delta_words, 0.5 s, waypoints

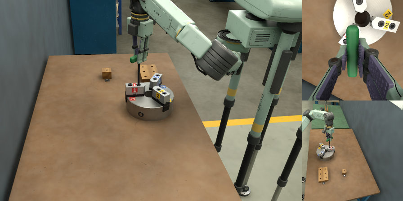R -22 483 1022, 0 100 0, 77 0 -64, 17. Base. Camera 1544, 3 55 83, 100 -5 0

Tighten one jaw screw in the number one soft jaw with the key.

R left 1 down 1 away 2 cw 69 close 17 B500500500
